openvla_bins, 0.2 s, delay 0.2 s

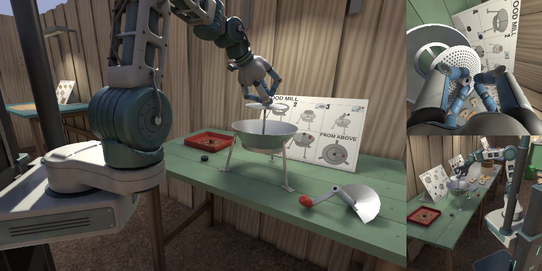R 230 -141 736, 61 58 54, 79 -38 -48, 19, tips 0 -27 156, 11 0 149, 0 12 149, -27 0 156. Base. Camera 373, -1 -96 -29

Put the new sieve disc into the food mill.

128 132 129 128 128 128 7 128 128 128 128 128 128 128 128 128 128 128 128 128 128 128
